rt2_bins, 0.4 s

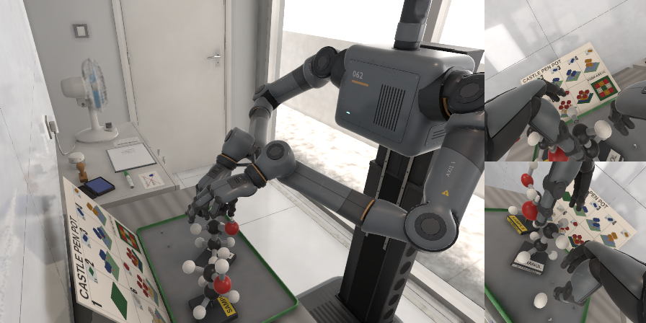R 533 -165 909, 9 3 -100, 96 28 9, 40, tips 17 19 123, 26 75 125, 6 75 125, -13 40 67. L 581 -58 987, 32 -19 -93, -95 -4 -31, 96, tips 17 13 122, 29 -106 123, 6 -107 125, -13 -41 66. Base. Camera 839 536 1481, -44 -76 -47, -87 49 2

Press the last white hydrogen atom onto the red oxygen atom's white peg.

0 104 128 115 111 81 161 149 128 128 128 128 128 128 128 128 128 128 128 128 128 128 128 128 128 128 0 128 128 128 128 128 128 128 128 128 128 128 128 128 128 128
